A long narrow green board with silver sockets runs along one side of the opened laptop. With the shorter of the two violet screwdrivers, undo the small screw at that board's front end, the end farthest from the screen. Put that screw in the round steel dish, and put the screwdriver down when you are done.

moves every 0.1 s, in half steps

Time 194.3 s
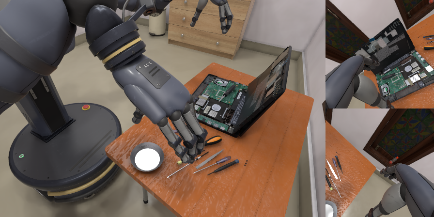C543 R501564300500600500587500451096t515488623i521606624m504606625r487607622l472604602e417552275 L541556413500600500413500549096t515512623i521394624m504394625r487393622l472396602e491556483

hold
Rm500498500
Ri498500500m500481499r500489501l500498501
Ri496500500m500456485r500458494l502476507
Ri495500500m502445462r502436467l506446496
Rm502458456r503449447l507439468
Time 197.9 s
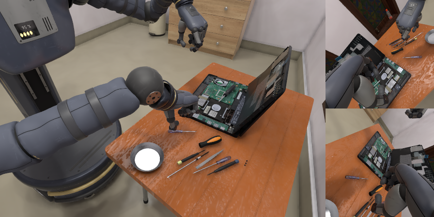C543 R515601341527596493550493587014t517526606i517567607m506544575r490540566l479539559e422567286 L522572398500600500441500581015t517474606i517432607m506457573r490460566l479461560e487564483

R517552548489446493500 L479518484500514500500
R517552546491446495500 L483514486500512500500
R516552544491448495500 L485512489498508501500
R512542537492456494500 L488508492498506501500
R509528526495470497500 L493504495500504500500
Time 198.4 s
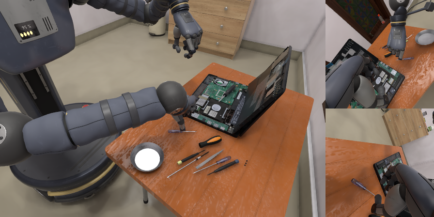C543 R520614353533594499506499600016t517525606i517569607m506544575r490540567l478539560e432569299 L518575395500600500449500586016t517475606i517431607m506457574r490460566l479461560e486567483

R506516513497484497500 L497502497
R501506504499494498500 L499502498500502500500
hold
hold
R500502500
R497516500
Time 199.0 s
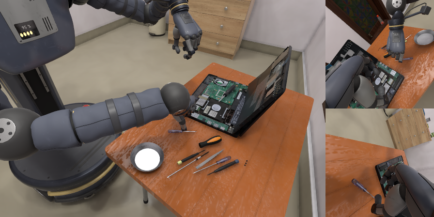C543 R520616354534594500501500600016t517525606i517569607m506544575r490540567l478539560e433570302 L518576395500600500450500586016t517475606i517431607m506457574r490460566l479461560e486567482

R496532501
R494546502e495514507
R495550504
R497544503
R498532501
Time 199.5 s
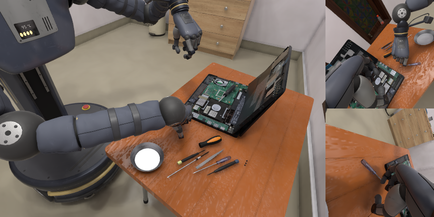C543 R519627355534594500501500600016t517525606i517569607m506544575r490540567l478539560e432574304 L518576395500600500450500586016t517475606i517431607m506457574r490460566l479461560e486567483

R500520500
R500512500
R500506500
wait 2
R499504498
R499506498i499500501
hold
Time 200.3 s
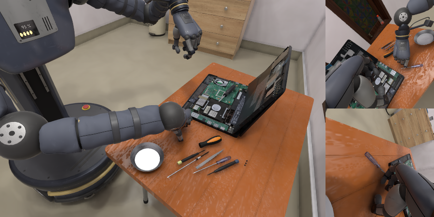C543 R519630355534594500501500600016t517525606i517568607m506544575r490540567l478539560e432575306 L518576395500600500450500586016t517475606i517431607m506457574r490460566l479461560e486567483

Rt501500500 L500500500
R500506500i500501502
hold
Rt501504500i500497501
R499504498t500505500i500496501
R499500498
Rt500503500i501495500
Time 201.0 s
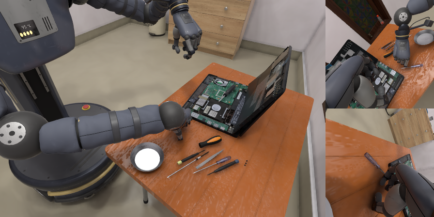C543 R519630355534594500501500600009t517530606i518564608m506543574r490540567l478539560e432575306 L518576395500600500450500586016t517475606i517431607m506457574r490460566l479461560e486567483

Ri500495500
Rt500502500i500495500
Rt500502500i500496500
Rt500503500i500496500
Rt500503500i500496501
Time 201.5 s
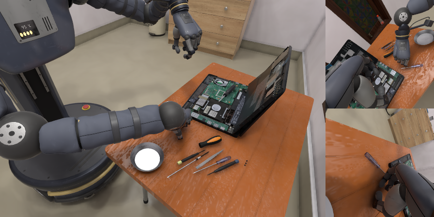C543 R519630355534594500501500600002t517533606i518558607m506543574r490540567l478539560e432575306 L518576395500600500450500586016t517475606i517431607m506457574r490460566l479461560e486567483

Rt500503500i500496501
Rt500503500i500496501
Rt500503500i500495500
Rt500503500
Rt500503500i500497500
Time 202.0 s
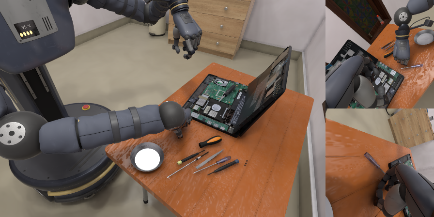C543 R519630355534594500501500600000t517538607i519552608m506543574r490540567l478539560e432575306 L518576395500600500450500586016t517475606i517431607m506457574r490460566l479461560e486567483

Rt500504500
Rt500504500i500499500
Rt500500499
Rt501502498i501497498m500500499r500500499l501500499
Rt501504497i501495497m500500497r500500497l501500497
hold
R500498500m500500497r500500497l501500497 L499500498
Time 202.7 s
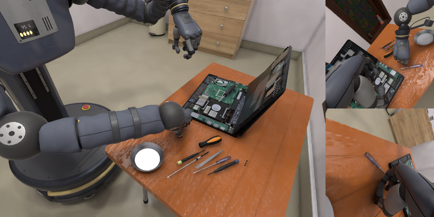C543 R519630355534594500501500600000t518540606i519551607m506543572r490540564l479539557e432575306 L518576395500600500450500586016t517475606i517431607m506457574r490460566l479461560e486567483

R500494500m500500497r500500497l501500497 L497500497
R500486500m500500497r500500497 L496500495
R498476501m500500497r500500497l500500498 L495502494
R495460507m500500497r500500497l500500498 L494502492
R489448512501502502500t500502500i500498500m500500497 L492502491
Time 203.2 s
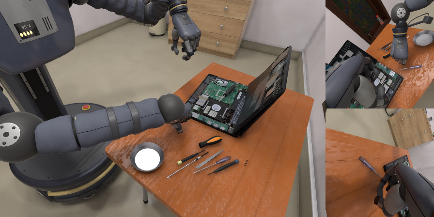C543 R518623356534594500502500600000t518540606i519551607m507544567r490540560l479540554e432573304 L517576393500600500450500586016t517475606i517431607m506457574r490460566l479461560e487567482

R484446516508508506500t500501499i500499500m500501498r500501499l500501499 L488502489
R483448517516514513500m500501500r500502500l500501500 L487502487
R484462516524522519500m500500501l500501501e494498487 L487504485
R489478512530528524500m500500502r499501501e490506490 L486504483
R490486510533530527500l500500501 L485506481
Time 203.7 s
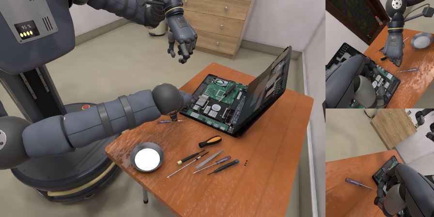C543 R513613360519597514522482596000t517539606i519551608m507544567r490541560l479541554e430573299 L513577389500600500450500586016t517475606i517431607m506457574r490460566l479461560e488569479

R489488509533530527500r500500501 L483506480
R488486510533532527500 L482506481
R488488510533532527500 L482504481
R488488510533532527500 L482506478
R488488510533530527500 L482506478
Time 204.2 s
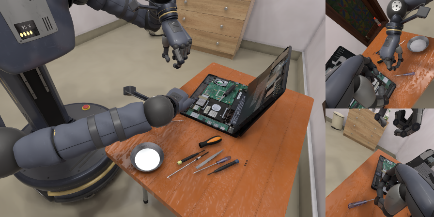C543 R509609364502591541556465575000t517539606i519551608m507544568r490541560l478540554e424579298 L508579384500600500450500586016t517475606i517431607m506457574r490460566l479461560e489572474

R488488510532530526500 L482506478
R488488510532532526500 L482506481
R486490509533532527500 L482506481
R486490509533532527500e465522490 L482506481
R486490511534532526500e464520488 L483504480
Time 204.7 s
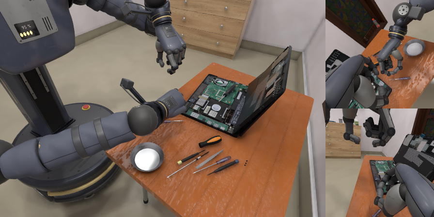C543 R506605368497574567583465542000t517539606i519551608m507544568r490541560l478540554e415586296 L503581378500600500450500586016t517475606i517431607m506457574r490460566l479461560e490574468

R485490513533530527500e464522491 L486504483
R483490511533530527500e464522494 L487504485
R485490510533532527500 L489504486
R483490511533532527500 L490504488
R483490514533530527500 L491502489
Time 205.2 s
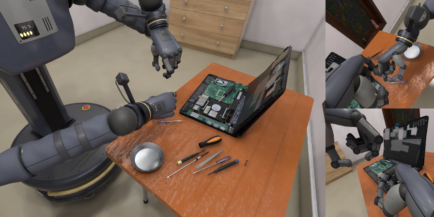C543 R502601372504549587598481506000t517539606i519551608m507544568r490541560l478540554e405591294 L500582374500600500450500586016t517475606i517431607m506457574r490460566l479461560e491576464

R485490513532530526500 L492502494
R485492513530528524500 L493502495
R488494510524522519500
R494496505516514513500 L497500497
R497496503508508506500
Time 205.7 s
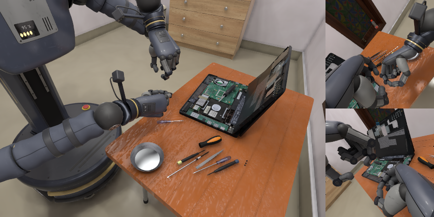C543 R499599374516532594599500484000t517539606i519551608m507544568r490541560l478540554e397597297 L499582373500600500450500586016t517475606i517431607m506457574r490460566l479461560e491577462

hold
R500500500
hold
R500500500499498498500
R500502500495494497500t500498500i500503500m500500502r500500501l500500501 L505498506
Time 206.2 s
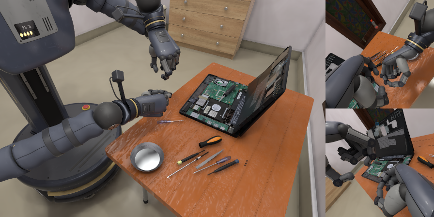C543 R499599374515532593599499484000t517539606i519551608m507544568r490541560l478540554e397597297 L499582373500600500450500586016t517475606i517431607m506457574r490460566l479461560e491577462

R503504497491490492500t500492501i499512500r500499503l500500502 L511496514
R507506496482482484500t500489501i498516500m499501504r500499505 L522492526
R509508495475474476500t500488501i498514500m500500502r500499505l500500502 L529490536
R509510495473470473500m500499504r500500502 L534488542
R509510495470470473500t500496500m500499503r500500501l500500502 L537486545
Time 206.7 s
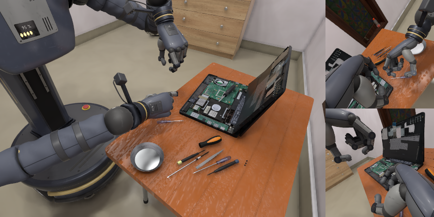C543 R501602373504549587598480507015t517526607i517568607m506544573r490540566l478540557e404591293 L506580382500600500450500586016t517475606i517431607m506457574r490460566l479461560e490573470

R509510495470470473500l501499503 L535486546
R509510495470468473500 L534486545
R507512496470468473500l500499501 L534488542
R507512496469468471500 L532488539
R507512496469468471500 L524492529
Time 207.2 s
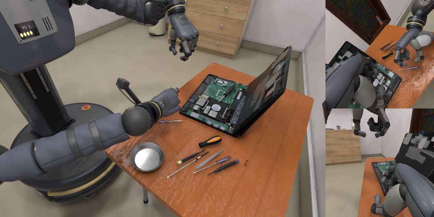C543 R503606371496572569582463544016t517525607i517569608m506544574r490540566l478539560e412587295 L516576394500600500450500586016t517475606i517431607m506457574r490460566l479461560e487567481

R509510498471470472500 L515494519
R507512496471470472500l501500500
R507512496470468473500
R506512498470468473500
R506512498470470473500
